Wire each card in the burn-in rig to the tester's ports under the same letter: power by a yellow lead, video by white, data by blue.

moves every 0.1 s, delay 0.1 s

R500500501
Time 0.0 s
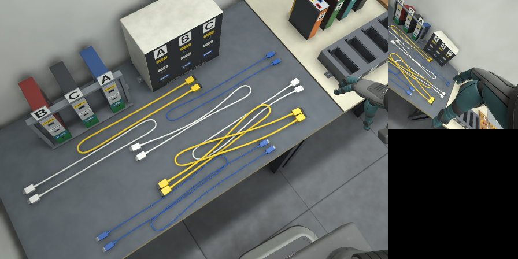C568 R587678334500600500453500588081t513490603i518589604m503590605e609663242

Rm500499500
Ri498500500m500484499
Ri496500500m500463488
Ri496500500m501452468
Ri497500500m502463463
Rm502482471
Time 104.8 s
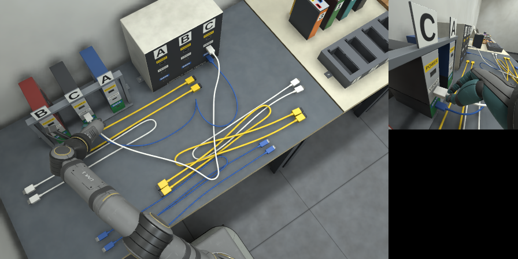C568 R422756359466577554584500554000t510533605i514547606m506537553e475704270

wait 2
R498500502
R497501504
R495501506
R494501507
R493502508
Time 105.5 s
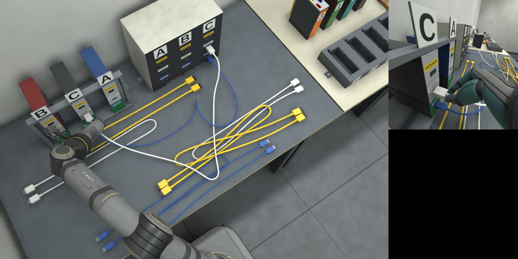C568 R422756359466577554584500554000t510533605i514547606m506537553e475704270

R492502509
hold
hold
R495502506
R497502504
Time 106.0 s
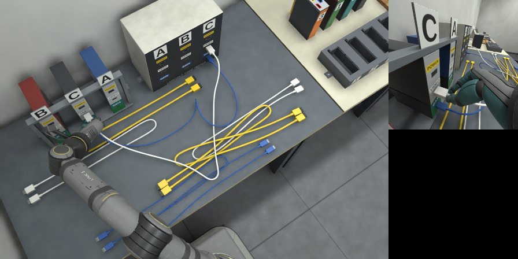C568 R421756360466577554585500553000t508534604i513547606m506537553e474706270

R500501501
R501501499
R501501499
hold
hold
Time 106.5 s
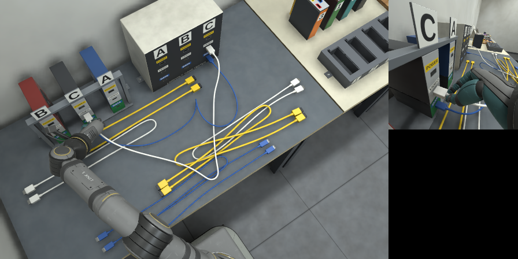C568 R421756359466577554584500554000t510533605i514547606m506537553e475704269

hold
Rm500501500
R500500501t504513495i502485494m500500502
Rt503497499i500501498m500500505
Rt503487500i499512499m500499509
Rt502485500i499514499m500499507
Rt501486500i499514499m500500502
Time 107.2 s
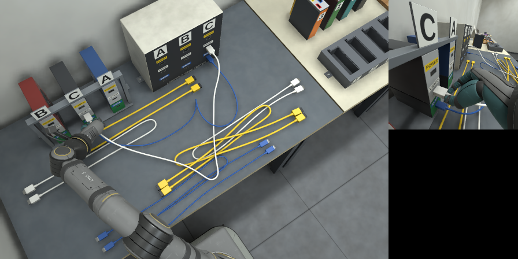C568 R421756359465577554584500554004t513527604i514552605m506537559e476704269

Rt500494500m499500502
Ri500501500
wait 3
R501499500
R502498499
R503495497
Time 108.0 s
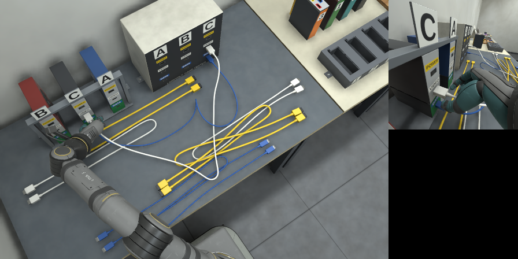C568 R421756359465577554584500554018t513518605i513561605m505536562e476704269

R506490493
R510482489
R514476486
R519473488499498499500
R522475493497495498500
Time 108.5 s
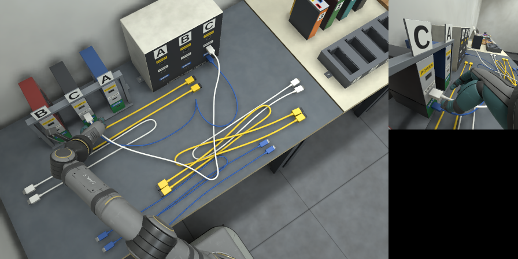C568 R424751356465577554584500554018t513518605i513561605m505536563e479700267

R525480502495491496500
R526486510492487494500
R527492515491483492500
R527496518490481491500
R527498519490480490500
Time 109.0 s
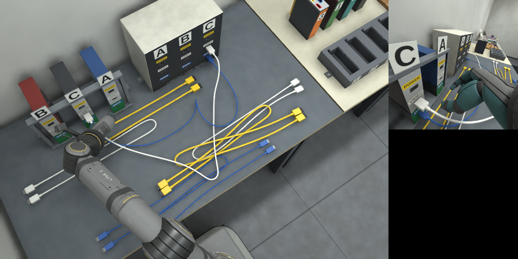C568 R433744356464582544576499565018t513518605i513561605m505536563e489693265

R526499519490480489500
R525498520491479489500
R525498520492479488500
R525498519492479488500
R525499519493479487500
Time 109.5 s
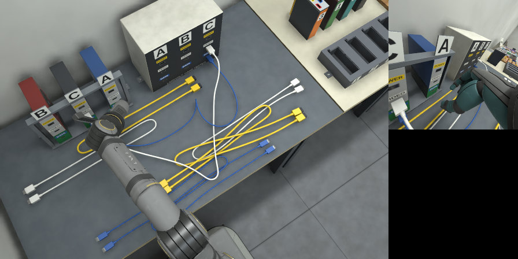C568 R443744363467592522555499583018t513518605i513561605m505536563e495691269

R525499518494479487500
R525500519495479486500
R524499518495479486500
R524500518496479486500
R524499518497480486500
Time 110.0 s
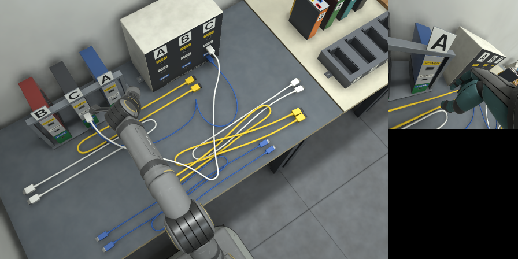C568 R453744370481598507529499596018t513518605i513561605m505536563e498692274

R524500518498480485500
R524499517499480485500
R524500517499479485500
R524500516500479485500
R524500517501479485500
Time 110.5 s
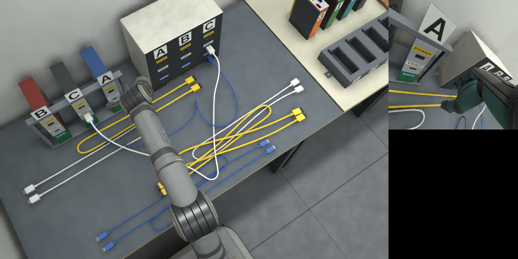C568 R463744376500600501501499600018t513518605i513561605m505536563e501694279

R524500516502479486500
R524500516503479486500
R524500516504479486500
R525499516504480486500
R524500516505480486500
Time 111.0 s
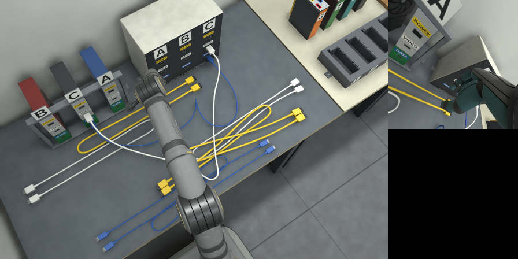C568 R473744383519598506472499596018t513518605i513561605m505536563e504695283

R524500516506480487500
R523502515507480487500
R521503515507480488500
R518507513508480488500
R515513512508480489500
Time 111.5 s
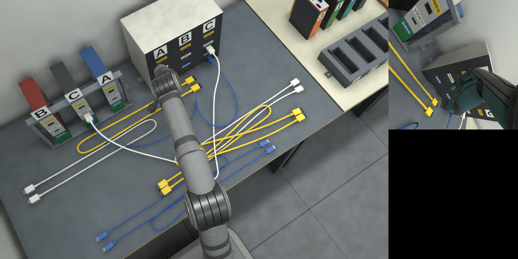C568 R483744389533592521447500585018t513518605i513561605m505536563e508695285

R512519509509480489500
R509524507510480490500
R507527505511480490500
R506529505511479491500
R507531505511480491500
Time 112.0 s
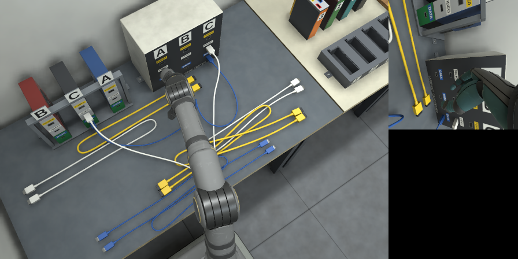C568 R488751394538583542426500567018t513518605i513561605m505536563e513695285

R507531505511480492500
R507529505510483494500
R506525504508486495500
R505519504506491497500
R503514503
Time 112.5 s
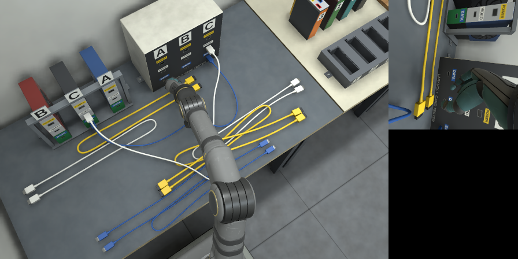C568 R490763396532571562411500546018t513518605i513561605m505536563e522697288

hold
hold
hold
hold
R499503501t500504500i500498500
R498506503t500505500i500495500
